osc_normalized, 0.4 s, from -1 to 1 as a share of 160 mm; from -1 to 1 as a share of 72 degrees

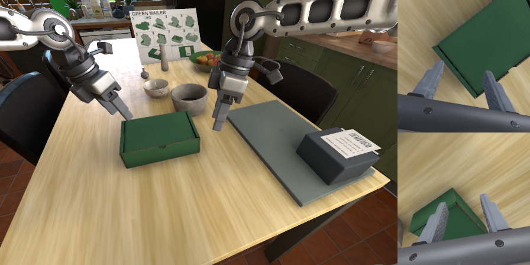R 429 -153 142, -8 24 -97, -94 30 15, 50. L 536 89 135, 10 -27 -96, -74 -66 11, 59. Base. Head -15 42. Camera 121 -22 399, 72 -19 -67, -26 -97 0

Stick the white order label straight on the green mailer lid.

[-0.204, -0.562, 0.066, 0.151, 0.082, -0.217, 0.21, 0.097, -0.122, 0.082, 0.114, 0.109, 0.423, 0.23, 0.000, 0.000, 0.000, 0.000, 0.000]
